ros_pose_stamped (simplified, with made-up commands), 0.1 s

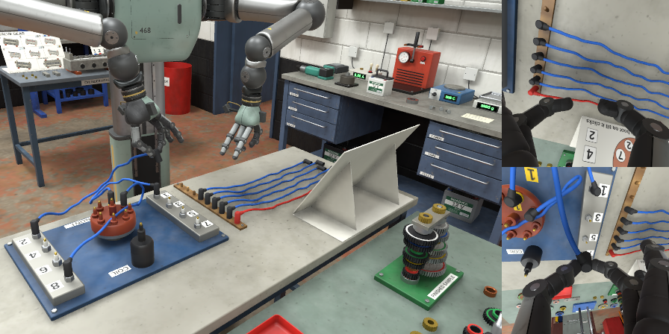R 454 -167 233, 18 24 -95, -35 92 16, 10, tips 0 -13 144, 23 79 145, 0 14 145, -23 77 145. L 445 145 176, 0 -2 -100, -38 92 -2, 30, tips 0 25 129, 23 -102 129, 0 -23 130, -23 -102 129. Base. Camera 1455 -568 672, -74 53 -41, 56 82 6
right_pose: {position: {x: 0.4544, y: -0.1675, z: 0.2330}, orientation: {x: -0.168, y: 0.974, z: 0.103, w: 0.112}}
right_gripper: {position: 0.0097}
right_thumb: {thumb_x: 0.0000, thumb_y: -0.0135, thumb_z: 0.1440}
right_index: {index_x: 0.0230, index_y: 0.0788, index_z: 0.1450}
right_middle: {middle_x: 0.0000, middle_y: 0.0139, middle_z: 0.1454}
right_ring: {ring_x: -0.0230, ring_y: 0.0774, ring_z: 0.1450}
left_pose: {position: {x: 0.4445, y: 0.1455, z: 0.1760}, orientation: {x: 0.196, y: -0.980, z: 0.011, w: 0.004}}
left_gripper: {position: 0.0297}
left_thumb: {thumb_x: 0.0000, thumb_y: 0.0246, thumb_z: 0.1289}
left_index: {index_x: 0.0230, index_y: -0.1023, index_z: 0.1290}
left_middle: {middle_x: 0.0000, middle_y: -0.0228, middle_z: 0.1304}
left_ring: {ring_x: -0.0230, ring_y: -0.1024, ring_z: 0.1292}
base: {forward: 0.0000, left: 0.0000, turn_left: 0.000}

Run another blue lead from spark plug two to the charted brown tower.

right_pose: {position: {x: 0.4523, y: -0.1821, z: 0.2310}, orientation: {x: 0.001, y: 0.992, z: 0.096, w: 0.077}}
right_gripper: {position: 0.0000}
right_thumb: {thumb_x: 0.0000, thumb_y: 0.0090, thumb_z: 0.1324}
right_index: {index_x: 0.0230, index_y: 0.0793, index_z: 0.1449}
right_middle: {middle_x: 0.0000, middle_y: -0.0192, middle_z: 0.1259}
right_ring: {ring_x: -0.0230, ring_y: 0.0771, ring_z: 0.1451}
left_pose: {position: {x: 0.4427, y: 0.1495, z: 0.1742}, orientation: {x: 0.192, y: -0.981, z: 0.004, w: -0.001}}
left_gripper: {position: 0.0299}
left_thumb: {thumb_x: 0.0000, thumb_y: 0.0252, thumb_z: 0.1292}
left_index: {index_x: 0.0230, index_y: -0.1025, index_z: 0.1288}
left_middle: {middle_x: 0.0000, middle_y: -0.0229, middle_z: 0.1304}
left_ring: {ring_x: -0.0230, ring_y: -0.1020, ring_z: 0.1288}
base: {forward: -0.0001, left: 0.0001, turn_left: 0.000}
